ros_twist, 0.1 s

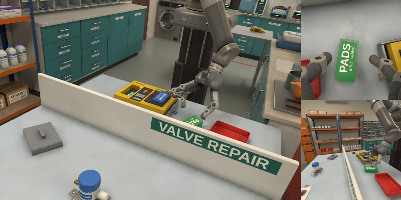R 476 169 920, 49 -19 -85, -26 -96 6, 78, tips 0 -52 176, 30 124 157, 0 49 178, -30 122 159. Base. Camera 1364 333 1415, -81 -34 -48, -43 89 11

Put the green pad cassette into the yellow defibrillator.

twist: {linear: {x: -0.006, y: 0.014, z: -0.101}, angular: {x: -0.02, y: 0.00, z: -0.19}}
gripper: {position: 0.078}
thumb: {thumb_x: 0.000, thumb_y: 0.000, thumb_z: 0.000}
index: {index_x: 0.000, index_y: 0.000, index_z: 0.000}
middle: {middle_x: 0.000, middle_y: 0.000, middle_z: 0.000}
ring: {ring_x: 0.000, ring_y: 0.000, ring_z: 0.000}
cmd_vel: {linear: {x: 0.000, y: 0.000}, angular: {z: 0.00}}
